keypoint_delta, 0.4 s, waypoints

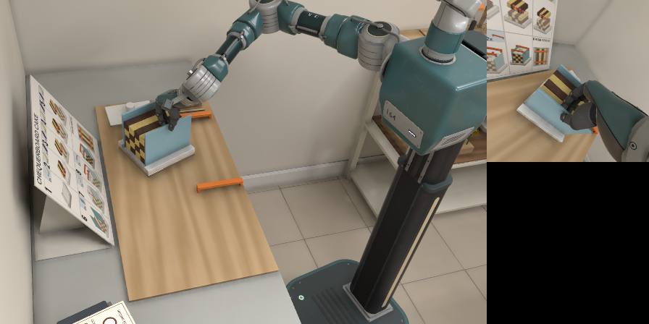R -120 975 1169, -2 100 2, -75 -3 66, 2, tips 15 36 125, 24 55 125, 7 52 125, -10 42 57, -22 41 52. Base. Camera 1128, 7 68 73, 100 -10 0

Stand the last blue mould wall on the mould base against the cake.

R499502497495500507502500501t499508498i499497499m500495498r500500500l500500500 B500500500
